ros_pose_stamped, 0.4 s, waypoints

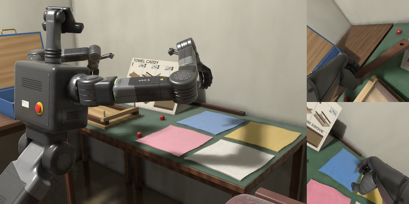R 580 -341 973, 0 0 -100, 100 -6 0, 39, tips 15 20 124, 21 74 125, 4 74 125, -13 74 122, -28 76 109. L 554 363 904, 0 0 -100, -41 -91 0, 18, tips 16 -29 124, 22 -62 125, 4 -62 125, -12 -62 122, -28 -59 109. Base. Camera -675 -1132 1349, 73 62 -29, 64 -77 -3
right_pose: {position: {x: 0.5796, y: -0.3411, z: 0.9730}, orientation: {x: -0.727, y: -0.687, z: 0.002, w: 0.000}}
right_gripper: {position: 0.0389}
right_thumb: {thumb_x: 0.0151, thumb_y: 0.0201, thumb_z: 0.1241}
right_index: {index_x: 0.0206, index_y: 0.0740, index_z: 0.1252}
right_middle: {middle_x: 0.0042, middle_y: 0.0741, middle_z: 0.1250}
right_ring: {ring_x: -0.0127, ring_y: 0.0744, ring_z: 0.1218}
right_little: {little_x: -0.0278, little_y: 0.0764, little_z: 0.1093}
left_pose: {position: {x: 0.5544, y: 0.3635, z: 0.9037}, orientation: {x: -0.977, y: 0.212, z: 0.000, w: 0.002}}
left_gripper: {position: 0.0182}
left_thumb: {thumb_x: 0.0160, thumb_y: -0.0292, thumb_z: 0.1244}
left_index: {index_x: 0.0218, index_y: -0.0623, index_z: 0.1254}
left_middle: {middle_x: 0.0045, middle_y: -0.0624, middle_z: 0.1250}
left_ring: {ring_x: -0.0120, ring_y: -0.0621, ring_z: 0.1215}
left_little: {little_x: -0.0280, little_y: -0.0590, little_z: 0.1090}
base: {forward: 0.0000, left: 0.0000, turn_left: 0.000}

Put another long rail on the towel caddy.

right_pose: {position: {x: 0.5796, y: -0.3412, z: 0.9730}, orientation: {x: -0.727, y: -0.687, z: 0.002, w: 0.001}}
right_gripper: {position: 0.0392}
right_thumb: {thumb_x: 0.0152, thumb_y: 0.0199, thumb_z: 0.1241}
right_index: {index_x: 0.0205, index_y: 0.0742, index_z: 0.1252}
right_ring: {ring_x: -0.0127, ring_y: 0.0745, ring_z: 0.1217}
right_little: {little_x: -0.0278, little_y: 0.0766, little_z: 0.1093}
left_pose: {position: {x: 0.5446, y: 0.3021, z: 0.9062}, orientation: {x: -0.902, y: 0.432, z: 0.001, w: 0.000}}
left_gripper: {position: 0.0036}
left_thumb: {thumb_x: 0.0171, thumb_y: -0.0582, thumb_z: 0.1134}
left_index: {index_x: 0.0205, index_y: -0.0454, index_z: 0.1192}
left_middle: {middle_x: 0.0047, middle_y: -0.0539, middle_z: 0.1213}
left_ring: {ring_x: -0.0117, ring_y: -0.0582, ring_z: 0.1204}
left_little: {little_x: -0.0278, little_y: -0.0595, little_z: 0.1090}
